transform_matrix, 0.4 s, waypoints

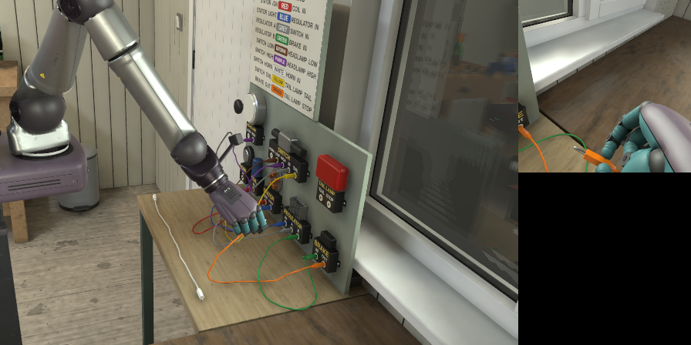R 439 -382 182, 44 9 -89, 20 -98 -1, 0, tips 18 35 106, 19 55 108, 7 45 63, -10 43 56, -22 42 51. Base. Camera -85 -1220 742, 49 78 -39, 86 -50 7
matrix: 0.877 0.196 0.438 0.439 0.172 -0.981 0.094 -0.382 0.448 -0.007 -0.894 0.182; gripper: 0.000; thumb: 0.018 0.035 0.106; index: 0.019 0.055 0.108; middle: 0.007 0.045 0.063; ring: -0.010 0.043 0.056; little: -0.022 0.042 0.051
base: 0.000 0.000 0.000

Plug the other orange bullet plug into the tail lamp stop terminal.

matrix: 0.894 -0.072 0.442 0.539 -0.069 -0.997 -0.023 -0.385 0.442 -0.010 -0.897 0.211; thumb: 0.019 0.046 0.100; index: 0.021 0.044 0.102; ring: -0.010 0.043 0.057; little: -0.022 0.042 0.050
